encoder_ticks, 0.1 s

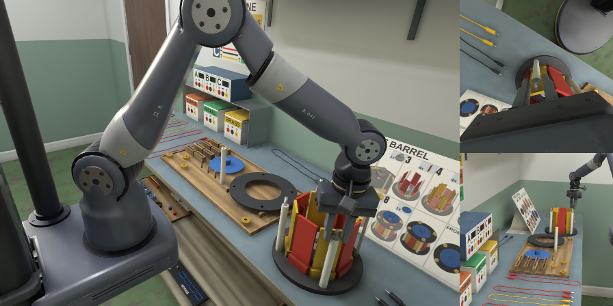R joints 43 41 81 0 58 92, 417 -329 173, 0 0 -100, -71 70 0, 26. Torso joints 569. Base. Camera -73 -557 605, 56 70 -45, 79 -61 4
2535,2511,2970,2050,2710,3093,26,569,0,0,2048

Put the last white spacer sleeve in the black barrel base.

2523,2466,2963,2050,2763,3100,26,569,0,0,2048
